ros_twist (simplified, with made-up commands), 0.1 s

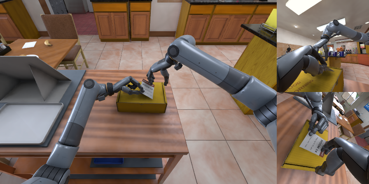R 629 -104 973, -2 -14 -99, 37 92 -14, 55, tips 17 11 124, 27 83 125, 6 82 124, -16 83 121. L 569 -13 967, -15 -86 -48, -59 47 -65, 0, tips 17 -42 122, 24 -51 124, 6 -45 64, -14 -43 56. Base. Head 0 45. Camera 132 0 1398, 71 0 -71, 0 -100 0

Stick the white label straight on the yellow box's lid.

right_twist: {linear: {x: 0.000, y: 0.000, z: 0.000}, angular: {x: 0.00, y: 0.00, z: 0.00}}
right_gripper: {position: 0.055}
right_thumb: {thumb_x: 0.000, thumb_y: 0.000, thumb_z: 0.000}
right_index: {index_x: 0.000, index_y: 0.000, index_z: 0.000}
right_middle: {middle_x: 0.000, middle_y: 0.000, middle_z: 0.000}
right_ring: {ring_x: 0.000, ring_y: 0.000, ring_z: 0.000}
left_twist: {linear: {x: 0.004, y: 0.006, z: -0.002}, angular: {x: 0.00, y: 0.01, z: 0.09}}
left_gripper: {position: 0.000}
left_thumb: {thumb_x: 0.000, thumb_y: 0.000, thumb_z: 0.000}
left_index: {index_x: 0.000, index_y: 0.000, index_z: 0.000}
left_middle: {middle_x: 0.000, middle_y: 0.000, middle_z: 0.000}
left_ring: {ring_x: 0.000, ring_y: 0.000, ring_z: 0.000}
cmd_vel: {linear: {x: 0.000, y: 0.000}, angular: {z: 0.00}}
head: {pan: 0.00, tilt: 0.00}
